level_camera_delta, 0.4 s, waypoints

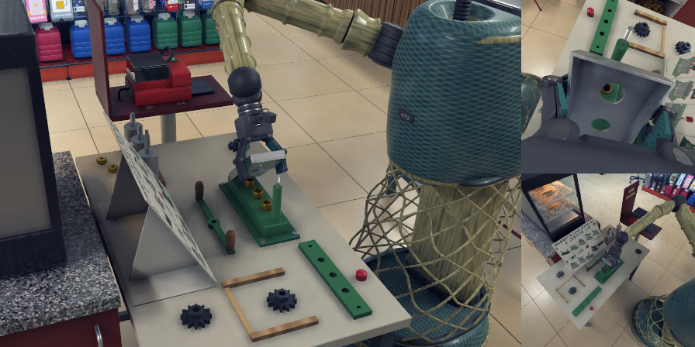R 39 835 1400, 24 80 -55, -92 0 -39, 89. Base. Camera 969, 2 51 86, 100 -4 0

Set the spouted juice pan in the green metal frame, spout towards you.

R503508493499500500487 B500500500
